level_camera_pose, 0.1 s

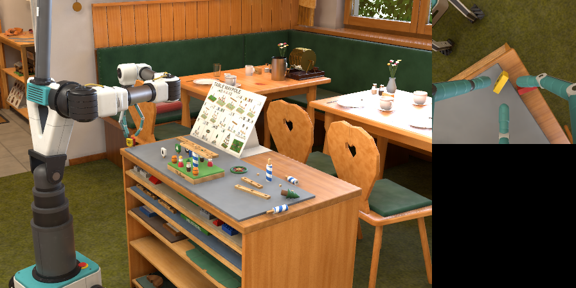R -404 791 2471, -1 100 0, 46 0 89, 41, tips 0 -28 199, 23 13 199, -23 14 199. Base. Camera 1628, 0 32 95, 100 0 0
R399698868499600500546500589041t500500500i500500500m500500500 B500500500

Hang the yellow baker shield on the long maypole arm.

R399700867500600500548500588039t500502500i498499500m502499500
